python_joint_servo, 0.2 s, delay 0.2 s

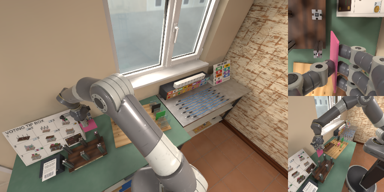R joints -41 43 9 81 -28 58 21, 529 481 269, 12 4 -99, 94 31 13, 0, tips 0 -12 175, 30 9 177, 0 9 177, -30 9 177. Torso joints 870. Base. Camera 21 144 963, 71 -11 -70, -16 -99 0
arm.servo_j([-0.715, 0.756, 0.161, 1.417, -0.490, 1.019, 0.368])
arm.gripper.move(0.000)
arm.move_thumb(0.000, -0.012, 0.175)
arm.move_index(0.030, 0.009, 0.177)
arm.move_middle(0.000, 0.009, 0.177)
arm.move_ring(-0.030, 0.009, 0.177)
torso.move(0.870)
base.move(0.000, 0.000, 0.000)

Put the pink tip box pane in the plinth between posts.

arm.servo_j([-0.881, 0.809, 0.155, 1.258, -0.536, 1.158, 0.445])
arm.move_thumb(0.000, 0.008, 0.164)
arm.move_index(0.030, -0.002, 0.173)
arm.move_middle(0.000, -0.002, 0.172)
arm.move_ring(-0.030, -0.002, 0.172)
